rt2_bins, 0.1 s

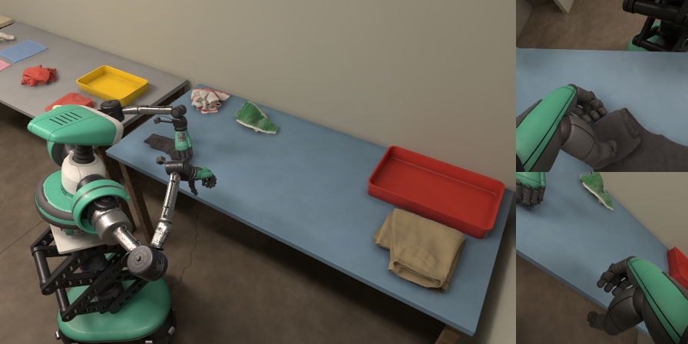R 447 -231 168, -1 0 -100, 90 43 0, 40, tips 15 19 124, 21 74 125, 4 75 126, -12 75 122, -28 77 109. L 513 163 21, 2 27 -96, 32 91 26, 42, tips 15 -17 124, 21 -75 125, 4 -75 125, -13 -76 122, -28 -78 109. Base. Camera 78 -1316 1296, 37 63 -68, 85 -53 -3

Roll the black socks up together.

0 128 128 128 128 128 128 147 128 128 128 128 128 128 128 128 128 128 128 128 128 128 128 128 129 128 128 128 128 167 128 128 128 128 129 128 128 128 128 128 129 128 128 129 128 128 128 128
